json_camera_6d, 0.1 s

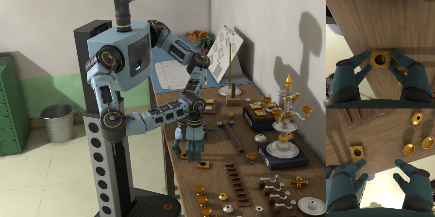R 128 178 1533, 6 89 44, -24 45 -86, 60, tips 19 -38 131, 19 38 131, -19 38 131, -19 -38 131. L 100 195 1716, 6 89 45, 99 1 -16, 41, tips 19 28 131, 19 -29 132, -19 -29 131, -19 28 131. Base. Camera 967, -6 -89 -45
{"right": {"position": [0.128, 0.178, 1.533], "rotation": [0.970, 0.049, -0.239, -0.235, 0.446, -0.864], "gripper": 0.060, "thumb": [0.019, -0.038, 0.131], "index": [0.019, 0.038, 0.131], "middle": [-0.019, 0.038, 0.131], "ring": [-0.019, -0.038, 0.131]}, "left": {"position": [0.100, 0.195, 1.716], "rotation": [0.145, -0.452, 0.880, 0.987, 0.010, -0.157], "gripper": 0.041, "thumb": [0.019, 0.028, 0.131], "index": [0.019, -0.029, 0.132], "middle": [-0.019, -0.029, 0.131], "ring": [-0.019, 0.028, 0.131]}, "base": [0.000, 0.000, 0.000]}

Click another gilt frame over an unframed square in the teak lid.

{"right": {"position": [0.128, 0.178, 1.533], "rotation": [0.970, 0.049, -0.239, -0.235, 0.445, -0.864], "gripper": 0.060, "thumb": [0.019, -0.038, 0.131], "index": [0.019, 0.038, 0.131], "middle": [-0.019, 0.038, 0.131], "ring": [-0.019, -0.038, 0.131]}, "left": {"position": [0.100, 0.195, 1.716], "rotation": [0.145, -0.452, 0.880, 0.987, 0.010, -0.157], "gripper": 0.026, "thumb": [0.019, 0.022, 0.130], "index": [0.019, -0.020, 0.130], "middle": [-0.019, -0.020, 0.129], "ring": [-0.019, 0.020, 0.129]}, "base": [0.000, 0.000, 0.000]}
